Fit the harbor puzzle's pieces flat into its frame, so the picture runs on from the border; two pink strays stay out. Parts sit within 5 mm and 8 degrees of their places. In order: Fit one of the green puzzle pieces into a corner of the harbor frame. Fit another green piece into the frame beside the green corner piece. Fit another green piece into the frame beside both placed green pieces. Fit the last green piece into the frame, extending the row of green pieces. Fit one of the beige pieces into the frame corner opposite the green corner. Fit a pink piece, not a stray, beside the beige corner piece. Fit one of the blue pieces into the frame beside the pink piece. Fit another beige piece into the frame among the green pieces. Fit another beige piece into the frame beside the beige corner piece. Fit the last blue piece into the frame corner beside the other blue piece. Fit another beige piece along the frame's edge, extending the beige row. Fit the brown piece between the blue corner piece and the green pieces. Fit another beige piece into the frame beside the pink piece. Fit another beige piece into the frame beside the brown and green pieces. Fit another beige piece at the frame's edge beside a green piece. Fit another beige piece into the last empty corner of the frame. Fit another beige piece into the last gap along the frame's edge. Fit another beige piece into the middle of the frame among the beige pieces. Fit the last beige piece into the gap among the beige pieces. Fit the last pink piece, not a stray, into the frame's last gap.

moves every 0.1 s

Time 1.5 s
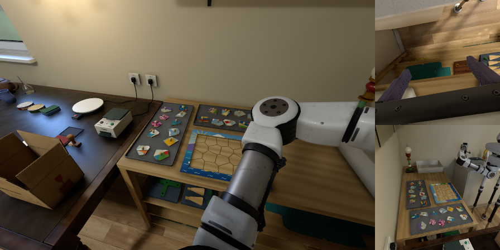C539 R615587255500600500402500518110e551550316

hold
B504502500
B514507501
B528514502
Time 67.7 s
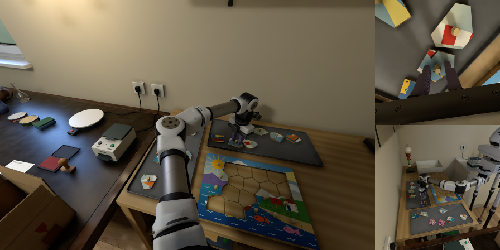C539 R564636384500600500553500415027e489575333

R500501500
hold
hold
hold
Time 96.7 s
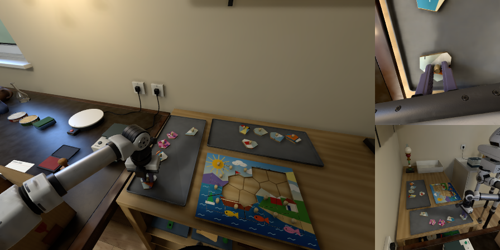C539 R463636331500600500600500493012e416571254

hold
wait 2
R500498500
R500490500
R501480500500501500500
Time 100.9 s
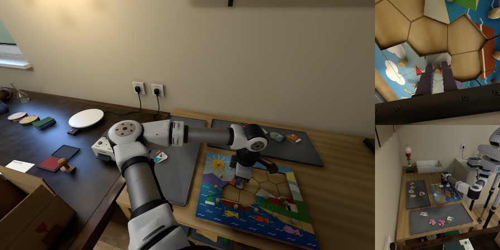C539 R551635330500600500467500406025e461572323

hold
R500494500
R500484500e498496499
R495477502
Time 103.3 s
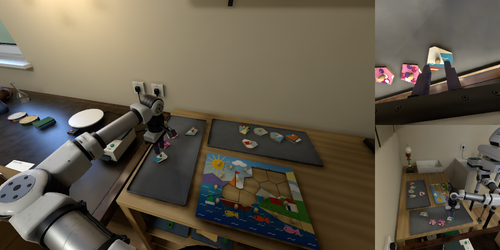C539 R471627362500600500463500407027e425574285

R500510500
R500521500
R500525500
R500520500500500500473
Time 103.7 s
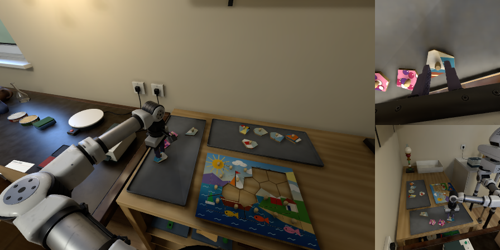C539 R471634362500600500463500407027e424577285

R500512500
hold
hold
hold
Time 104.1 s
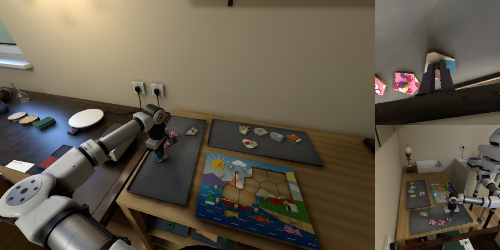C539 R471636362500600500463500407011e424579285

hold
R500498500
R500490500
R501480499500499500500
R508472495500494500500
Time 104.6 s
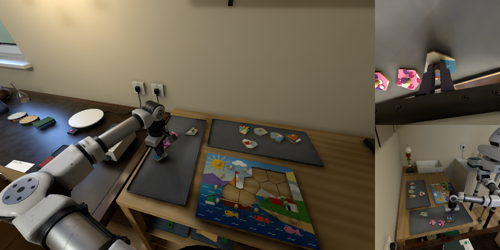C539 R471631362500600500464500407011e424577285

R518470489500488500500
R532478482500479500500
R543488476500471500500
R552495471500464499500
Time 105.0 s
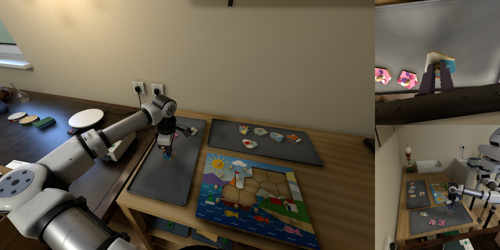C539 R485623354499600500495500400011e425571286

R557496468500461499500e509494515
R559496466500459499500e514490520
R560497466499459499500e517488524
R560499466499459499500
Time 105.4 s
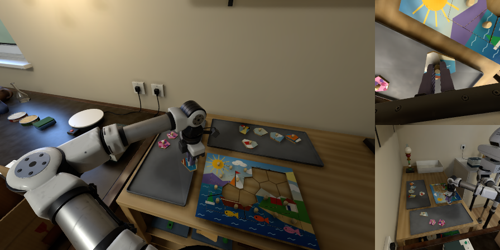C539 R509622341500600500549500413011e430567293

R560500467500459499500
R559502467500459500500
R559503466500458500500
R560504466500458499500
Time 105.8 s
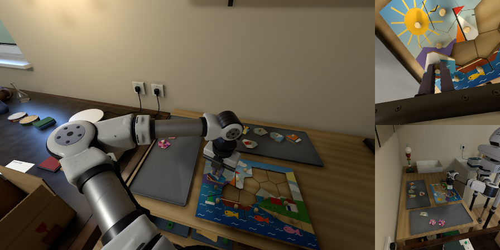C539 R533623327499600500588501453011e443559306

R559505467500459499500
R552505471500464499500
R543506476500470499500e543490524
R531513483500478499500e532501519
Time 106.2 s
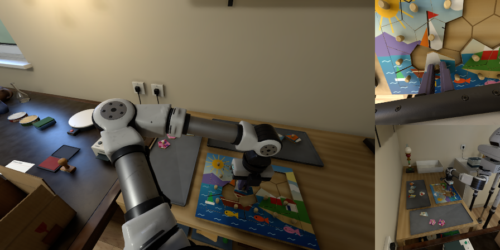C539 R552625316500600500600500498011e461553319

R520520490499486500500e523507515
R509516495499493500500
hold
hold
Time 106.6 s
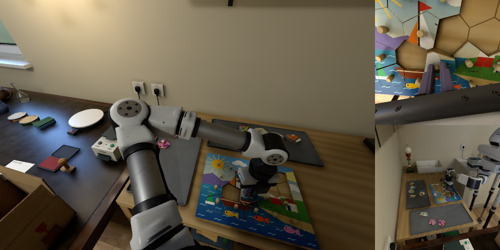C539 R556630314500600499600500507011e468554323

hold
hold
R500505501
R500510501
R500511501
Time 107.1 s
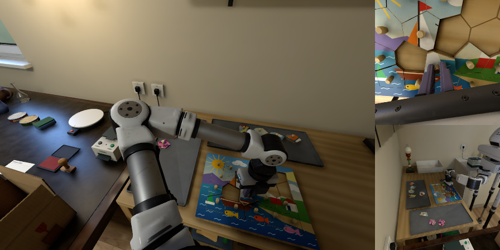C539 R556632314500600499600500507011e468555323

R500508500
R500506499
R501504499
R501502499
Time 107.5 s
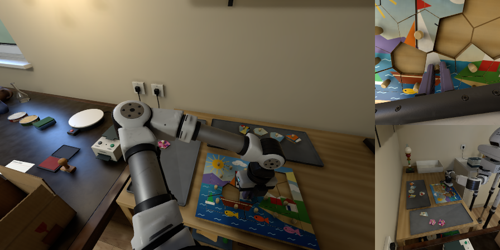C539 R556635314500600499600500507011e468557323

R500501500
hold
hold
R500500500501500500516
hold
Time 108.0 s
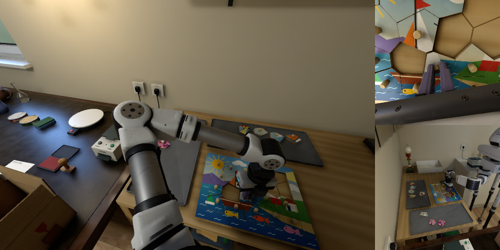C539 R556635314500600500600500507011e468556323

R500501500500500500500
hold
R500500500
hold
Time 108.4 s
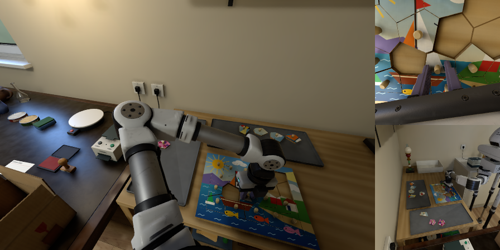C539 R556635314500600500600500507027e468557323

R500493500
R500483500
R500475500
R500476500
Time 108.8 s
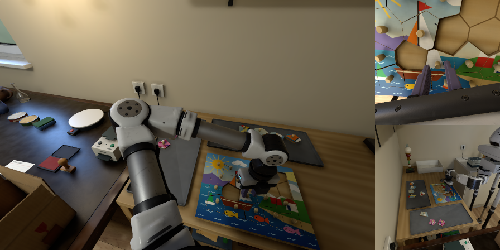C539 R556629314500600500600500507027e467554322

R500483500
hold
hold
hold
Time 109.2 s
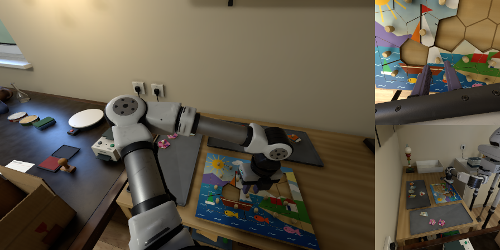C539 R556625314500600500600500507027e467552321

B500499499
B502496491
B507489476
B513481458
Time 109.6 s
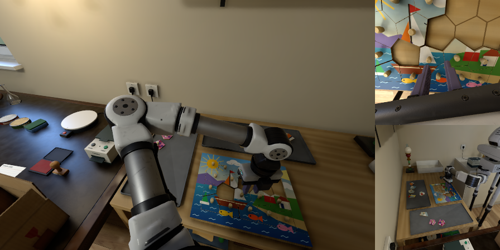C539 R556625314500600500600500507027e464552321

B518473444
B520468434
B521466430
B521467431
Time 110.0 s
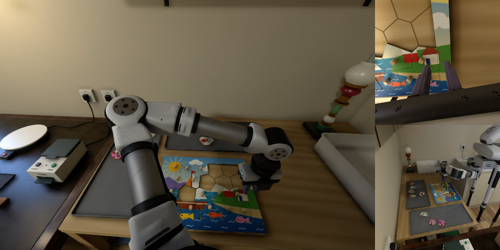C539 R556625314500600500600500507027e462552320

B519471438
B515476449
B511484465
B505492483
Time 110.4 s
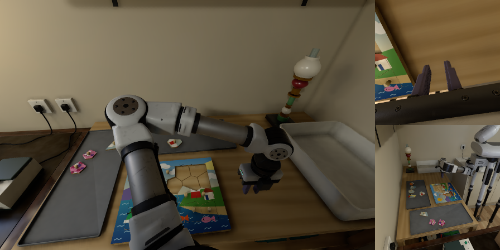C539 R556625314500600500600501507027e465552321

hold
hold
hold
hold
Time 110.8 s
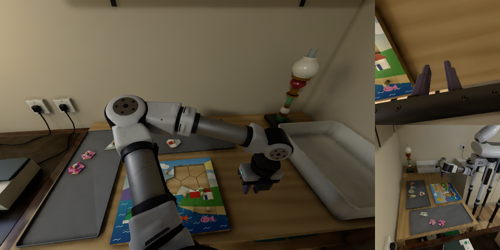C539 R556625314500600500600500507027e467552321

R500500500
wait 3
R491500504
R481499509
R467498515
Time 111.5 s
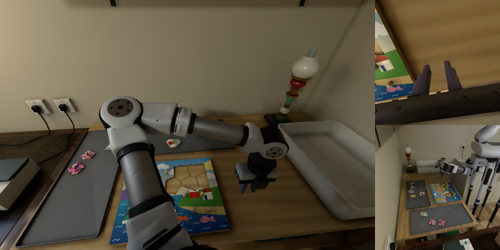C539 R553625316500600500600500507027e463552319

R456497520
R447497524
R442497526
R440497527
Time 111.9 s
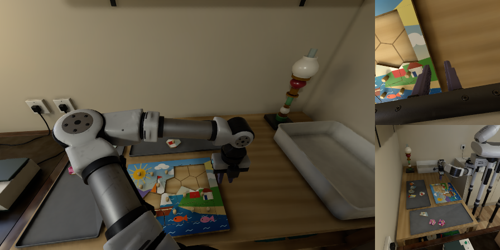C539 R533623325500600500600500507027e445554306

R439498528
R439498528e467511461
R439498527
R440498527
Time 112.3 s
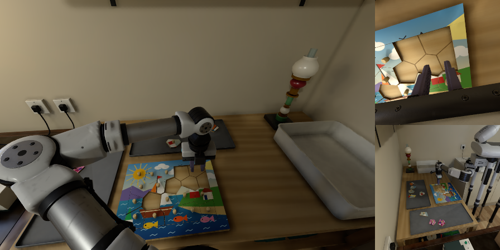C539 R508622336501600500600499507027e430558290

R440499527
R440500528
R439500528
R439500528
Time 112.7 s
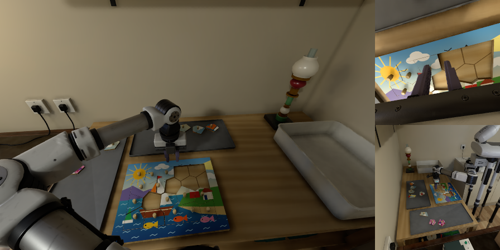C539 R484622347501600500600499507027e424561279

R440500527
R440501527
R440502527
R440502528
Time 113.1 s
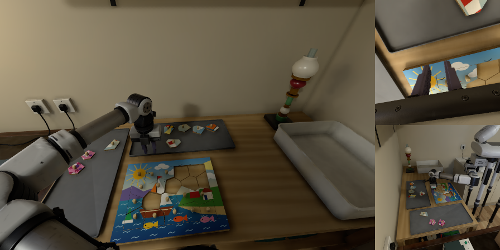C539 R459623358501600500600499507027e422563275

R440502528
R440503528
R441503528
R441504528500499501500
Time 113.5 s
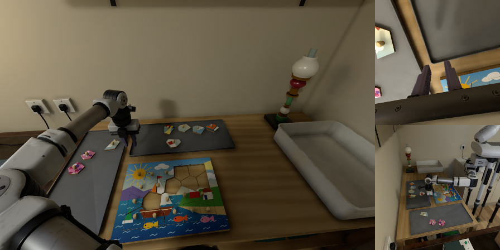C539 R435624368501600499600499507027e423566279

R442504528
R448503526
R457503522
R470504515
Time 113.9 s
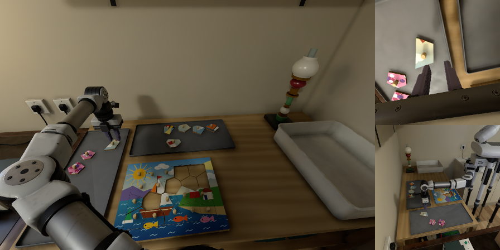C539 R413625378500600499600500508027e428569289

R481505510
R492503506
hold
hold
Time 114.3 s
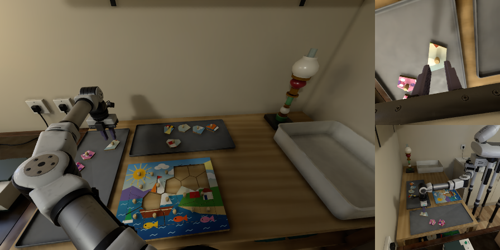C539 R408627381500600499600500508027e430570293

hold
hold
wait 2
R500499501
hold
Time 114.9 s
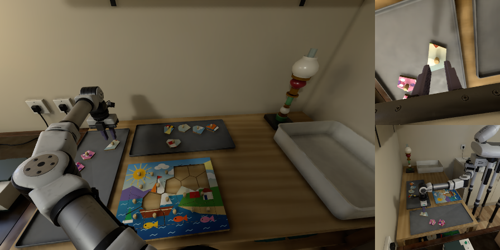C539 R408627381499600499600501508027e430570293

hold
hold
R499512500
R498523500
R499527499500500499500
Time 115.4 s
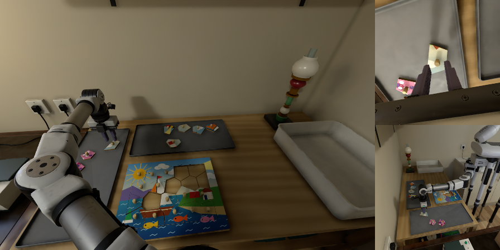C539 R408631381499600499600501508027e430572293

R499521499500500499473
R500512499
hold
hold
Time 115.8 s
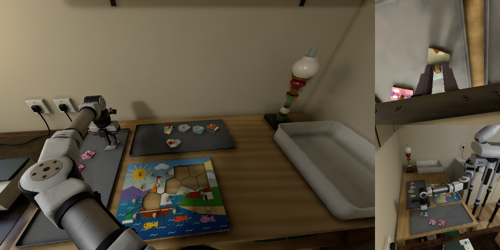C539 R408636381500600499600500508012e429575293

hold
hold
R500498500
R500490500
R501480500500501500500
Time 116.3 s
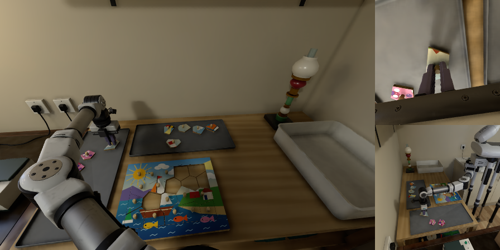C539 R408635381500600499600500508011e429574293

R508471496500506500500
R518470492500513500500
R531478485500522500500
R543488481500531500500
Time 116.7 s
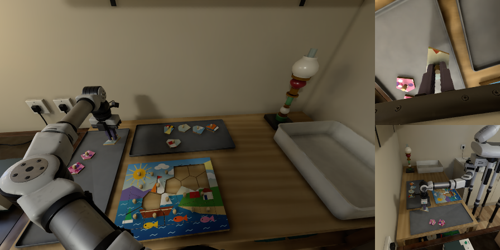C539 R415624378500600500600500491011e427568288

R552495476500538500500e486499472
R558496474500541500500e489499477
R560497472499543499500e491500479
R560498472499543499500
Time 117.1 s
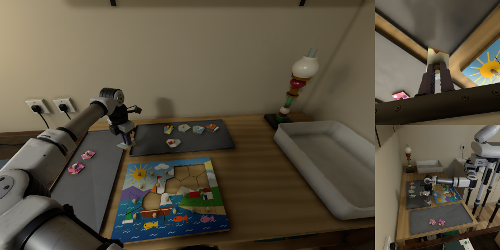C539 R437622368499600500580501440011e422567278

R560498473499543499500
R560499473500543500500
R560499473500544500500
R560500473499544499500
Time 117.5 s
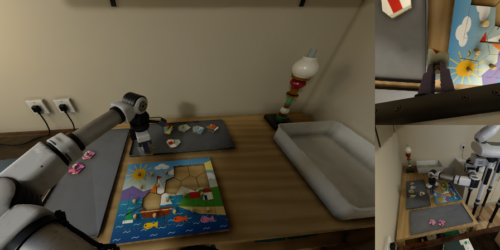C539 R460622357499600501532501405011e421567275

R561501473499544499500
R561503473499543499500
R561503473500543500500
R560503473499543500500
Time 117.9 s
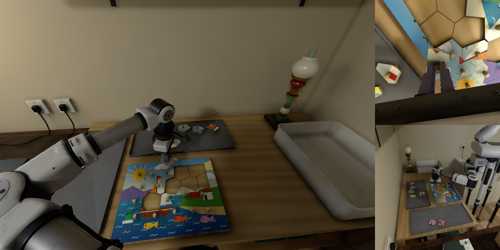C539 R485623346500600500473500404011e423568280

R560504473499543500500
R558505474499542499500
R552504477500538499500
R543505480500531499500
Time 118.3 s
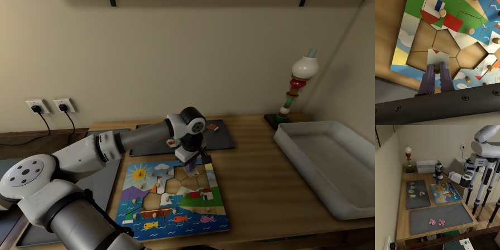C539 R508624335500600500424500435011e429569291

R531512486500522500500
R520520491500514500500
R509516496500507500500
R503507499
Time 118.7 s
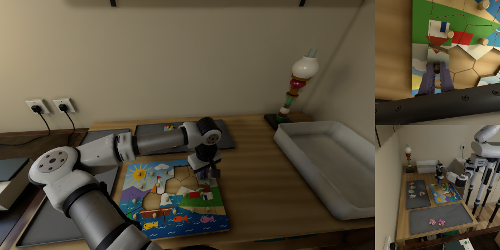C539 R517630331500600500411500454011e433572298

hold
hold
hold
R500507500
R500514500e500511501
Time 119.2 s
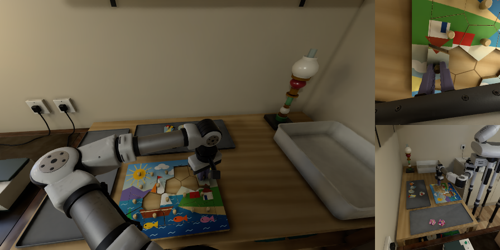C539 R517632331500600500411500454011e433572298

R501514499
R501508499
R501502499
hold
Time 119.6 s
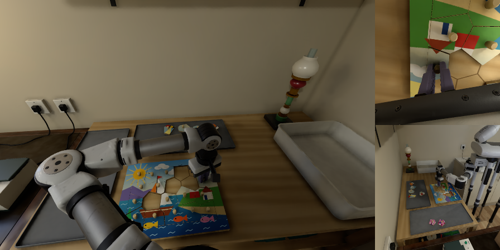C539 R518635331500600500411500454011e433575298

hold
hold
R500500500499500500516
hold
hold
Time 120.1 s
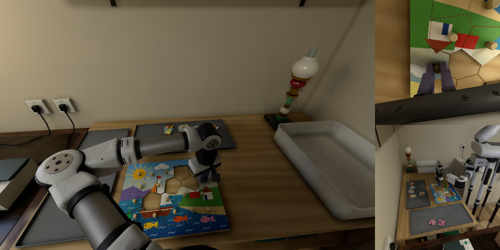C539 R518635331500600499411500454020e433575299

hold
hold
hold
R500494500
R500484500
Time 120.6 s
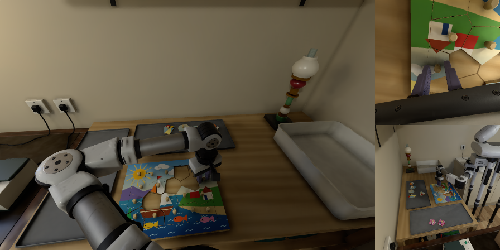C539 R518633331500600499411500454027e433575299

R497477504
R493477512
R487483524
R481489536
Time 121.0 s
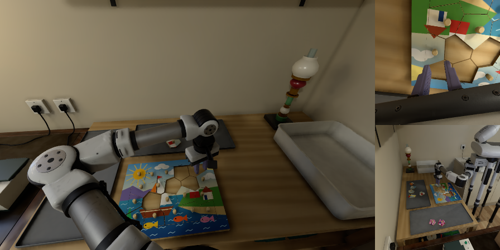C539 R514625337500600499411500454027e433571298

R476494545
R473495552
R471496555
R470497557501499500500
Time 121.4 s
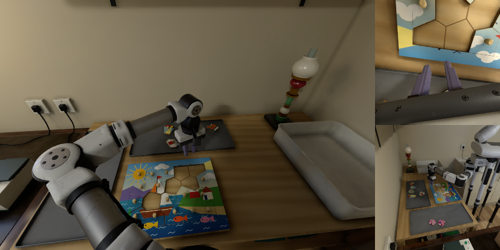C539 R503623358500600499411500454027e434571299

R469498557
R470499557
R470501557
R470502557
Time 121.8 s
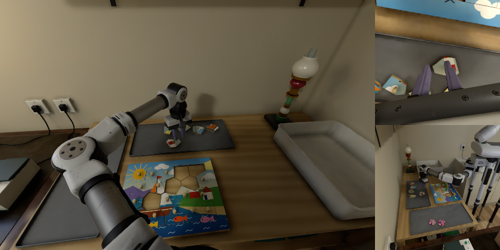C539 R491623381501600499412500453027e439571305

R470504557
R470505558
R473505554501499501500
R476505547
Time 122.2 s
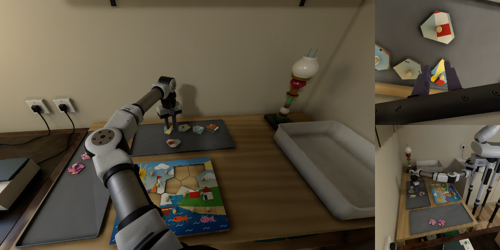C539 R479625403500600499412500452027e450572316

R482505536
R487506525
R493505514
R497503506
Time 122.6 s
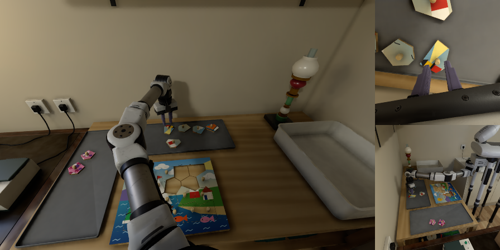C539 R474627411500600499412499452027e460573322

hold
hold
R501511501
R500522501
R500526501
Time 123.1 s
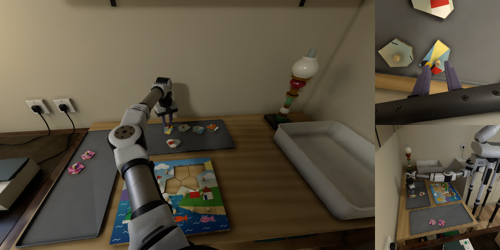C539 R474631412499600500412499452027e461575323

R499521501500500500473
R500511501
hold
hold
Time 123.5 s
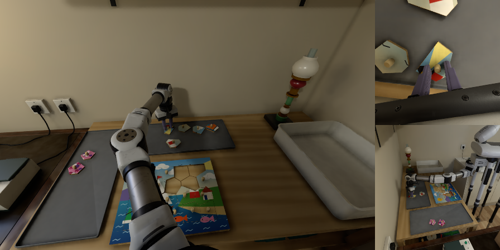C539 R474636412499600500412499452019e461578323

hold
hold
R500498500
R500490499
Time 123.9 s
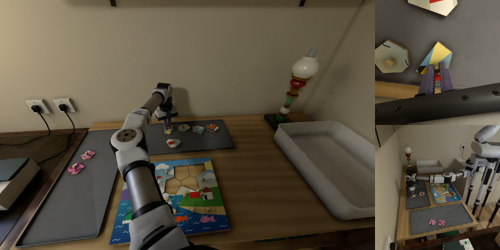C539 R474636412499600500412499452011e461578323

R501480498500499500500
R504472492500493500500
R509470483500485500500
R516477470500475500500
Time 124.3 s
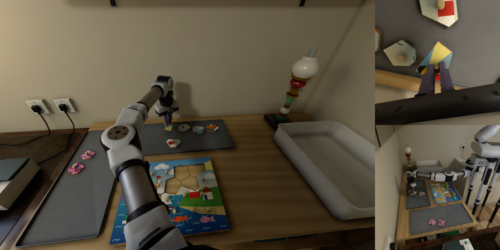C539 R477625408499600500419499441011e457573321

R521486459500466499500
R526493450499458499500
R529495445499453499500e469497473
R531497443499451499500e474499476
